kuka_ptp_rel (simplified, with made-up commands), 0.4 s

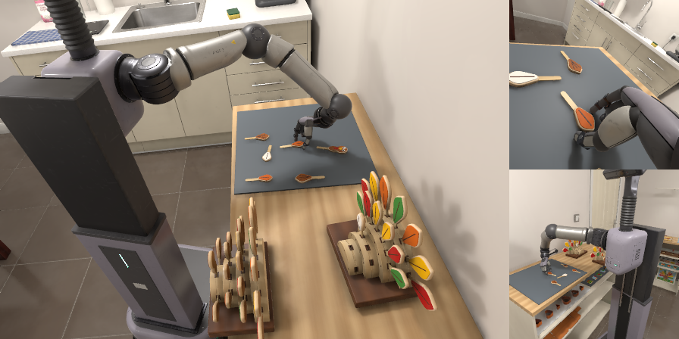R joints 100 43 -53 72 -106 92 42, 256 -488 18, -21 27 -94, 79 61 0, 24, tips 13 14 104, 12 64 105, 5 36 62, -9 34 55. Torso joints 825. Base. Camera -621 -622 712, 70 24 -67, 23 -97 -11

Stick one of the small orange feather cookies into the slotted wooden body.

PTP_REL {A1 -0.11, A2 0.12, A3 0.08, A4 -0.13, A5 -0.01, A6 0.01, A7 -0.01}
GRIP(15.5)
SET_thumb({thumb_x 0.1, thumb_y 5.2, thumb_z 0.0})
SET_index({index_x 0.0, index_y -6.2, index_z 0.1})
